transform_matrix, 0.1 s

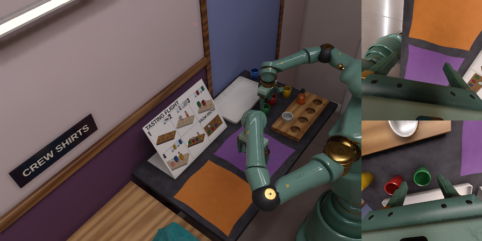R 562 -90 87, 0 0 -100, -1 100 0, 71. L 377 329 188, -1 0 -100, 100 -1 -1, 110. Base. Camera -80 1088 1276, 54 -48 -69, -74 -66 -12
right matrix: -1.000 -0.005 0.000 0.562 -0.005 1.000 0.001 -0.090 0.000 0.001 -1.000 0.087; gripper: 0.071
left matrix: 0.013 1.000 -0.006 0.377 1.000 -0.013 0.002 0.329 0.002 -0.006 -1.000 0.188; gripper: 0.110
base: 0.000 0.000 0.000

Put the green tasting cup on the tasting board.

right matrix: -1.000 -0.004 0.008 0.564 -0.004 1.000 0.001 -0.090 -0.008 0.001 -1.000 0.085
left matrix: 0.012 1.000 -0.007 0.377 1.000 -0.012 0.002 0.329 0.002 -0.007 -1.000 0.188
